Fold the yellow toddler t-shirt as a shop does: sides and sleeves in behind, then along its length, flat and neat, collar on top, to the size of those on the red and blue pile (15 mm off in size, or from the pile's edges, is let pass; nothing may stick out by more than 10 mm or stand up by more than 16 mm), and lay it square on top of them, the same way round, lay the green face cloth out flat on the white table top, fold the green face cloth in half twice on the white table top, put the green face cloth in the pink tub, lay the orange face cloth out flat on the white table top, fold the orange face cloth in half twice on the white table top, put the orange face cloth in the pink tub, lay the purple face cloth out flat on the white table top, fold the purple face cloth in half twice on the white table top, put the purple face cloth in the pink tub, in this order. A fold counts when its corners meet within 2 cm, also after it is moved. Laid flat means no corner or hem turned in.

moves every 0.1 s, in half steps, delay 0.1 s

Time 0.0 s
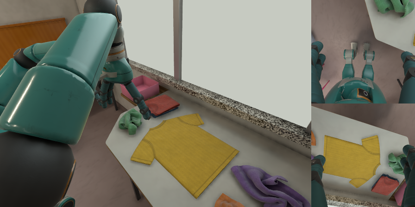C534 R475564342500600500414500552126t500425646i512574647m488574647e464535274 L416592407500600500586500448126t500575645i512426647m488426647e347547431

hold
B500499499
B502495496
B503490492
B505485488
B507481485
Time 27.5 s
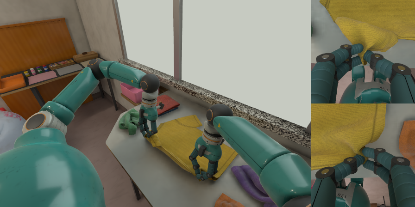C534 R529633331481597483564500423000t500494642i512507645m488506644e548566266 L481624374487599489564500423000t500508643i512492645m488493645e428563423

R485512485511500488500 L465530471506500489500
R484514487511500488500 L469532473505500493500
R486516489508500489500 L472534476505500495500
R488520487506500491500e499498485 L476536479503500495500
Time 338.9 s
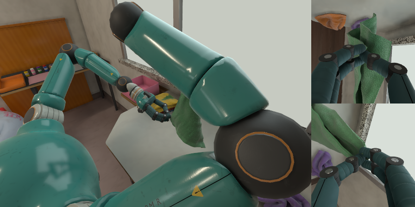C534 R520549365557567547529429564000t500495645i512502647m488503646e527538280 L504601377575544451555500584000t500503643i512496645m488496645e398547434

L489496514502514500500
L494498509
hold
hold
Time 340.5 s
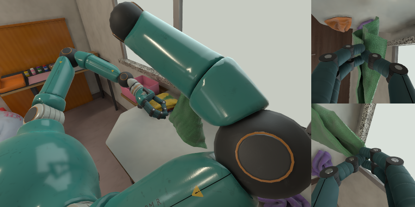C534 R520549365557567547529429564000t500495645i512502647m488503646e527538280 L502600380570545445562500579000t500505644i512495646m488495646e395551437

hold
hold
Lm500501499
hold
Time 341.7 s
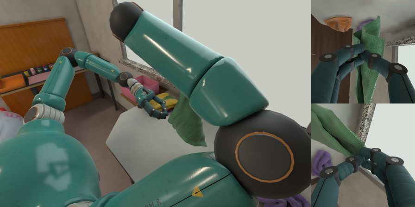C534 R520549365557567547529429564000t500495645i512502647m488503646e527538280 L502600380570545445562500579000t500504644i512495646m488495646e395551437

hold
hold
hold
hold
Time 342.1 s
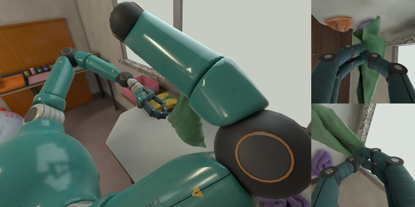C534 R520549365557567547529429564000t500495645i512502647m488503646e527538280 L502600380570545445562500579000t500504644i512495646m488495646e395551437

hold
R500498500502496502500 L497500504500502502500
R500498498502492502500 L496500507500504502500
R500500498502488502500 L496502511500506500500t500501500i500500499m500499500
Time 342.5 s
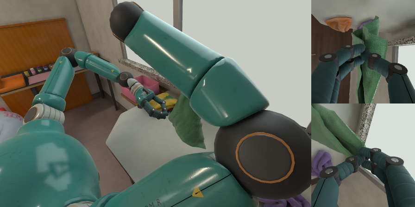C534 R520549365556567548529429564000t500495645i512502647m488503646e527538279 L502600380569546445562500578000t500504644i512495646m488495646e394551437

R500500500504486503500 L494502511500506498500t500505501i500497500m500497500
R502500500503486505500 L493502513500506500500t500508502i500494501m500494501
R502500498503486505500 L493502513500506500500t500507501
R502500498503484505500 L493502513498506500500t500506501i500494501m500494501
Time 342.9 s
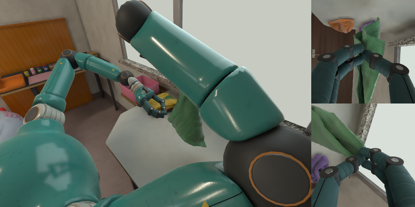C534 R520549365550567555525429566000t500495645i512502646m488503646e529540276 L500601383567546442566500575000t500508645i512492646m488493646e393554438

R500500498503482505500 L493504513500508500500t500504500i500496500m500496500
R502500498503482505500 L493504513500508500500t500504500i500496500m500496500
R502498498505482505500 L493502513500508500500i500497500m500497500
R502498500505480507500 L493504515500508500500t500504500i500496500m500496500
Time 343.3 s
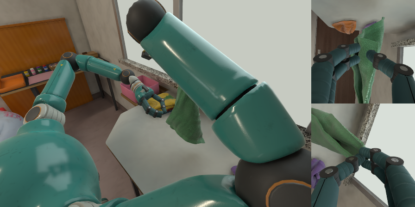C534 R520549365540568562519428567000t500495645i512502646m488503646e532544271 L499602385564546438570500572010t500514646i512487647m488487647e391557439

R502500500503480507500 L493504513500510500500i500496500m500496500
R504500499503480505500 L495504513500510500500t500504500i500496500m500496500
R502500498505480505500 L496504511500508500500t500503500i500497500m500496500
R504500499505478507500 L496502509500508500500t500503500i500497500
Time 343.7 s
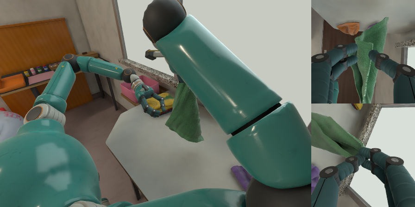C534 R521549365527568569512427567000t500495646i512501646m488503646e534548267 L497602388559546434574500567018t500518646i512483647m488483647e391560440

R504498501503478507500 L498502510500510500500t500503500i500497500m500497500
R504498501501480506500 L500504510500510500500t500502500
R502500500501480506500 L498504510500508500500t500502500m500498500
R504500501500480508500 L498504508500508500500
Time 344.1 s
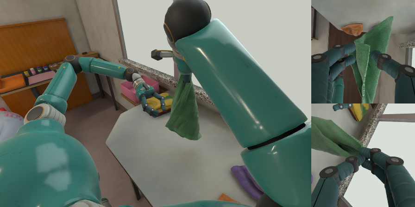C534 R521549365512567573506426567000t500495646i512501646m488503646e535552264 L497603391555546430579500562025t500522646i512479647m488479647e392562441

R504500499500480508500 L500504508500510500500i500499500m500499500
R506500499501480506500 L501504506500510500500
R506498501501480506500 L499504506500508500500t500501500i500498500m500499500
R504498501499482506500e508514512 L499504506500508500500i500499500
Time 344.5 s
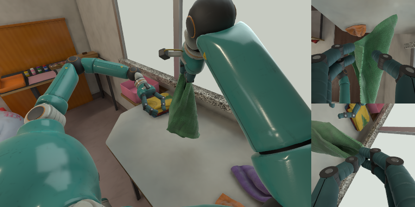C534 R522549365498567574499426567000t500495646i512501646m488503646e537555264 L496604392550546426583500556027t500523646i512478647m488478647e394563441

R502500500499482506500e514526523 L501504506500508500500t500501500i500499500m500499500
R500500502499482504500e521544547 L501504506500506500500
R504500501499484504500e526566573 L501502504500506500500t500501500i500499500m500499500
R506500501499486504500e522570586 L501502504500506500500
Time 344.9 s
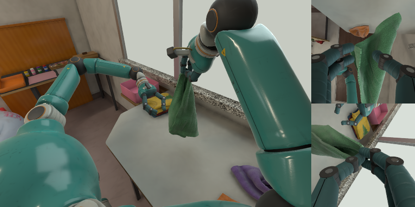C534 R521548365484568572493426567000t500495646i512501646m488503646e540561269 L496605393546546424586500551029t500524646i512477647m488477647e396564442

R508502500499488504500e512566594 L502502502500506500500
R506498499501488504500e501560598 L502502502500506500500e506500499
R506500499501490504500e491550594 L502502502
R504502499e490530561 L502502500500502500500
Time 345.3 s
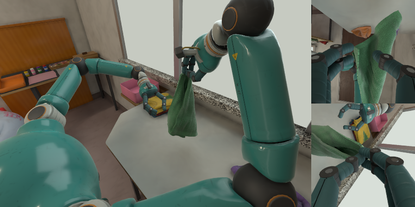C534 R523548365475567570489426566000t500495646i512501646m488503646e542576289 L496605394542546422588500547031t500525646i512477647m488477647e399565442

Le504502501
R498498500500500500500
hold
R498496500
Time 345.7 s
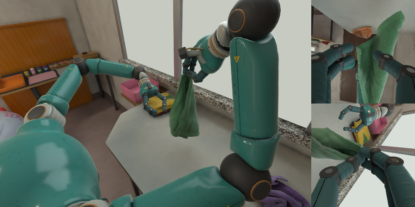C534 R523549365473567569489426566000t500495646i512501646m488503646e541580298 L496606394541546421589500546031t500525646i512477647m488477647e399565442

hold
hold
hold
hold
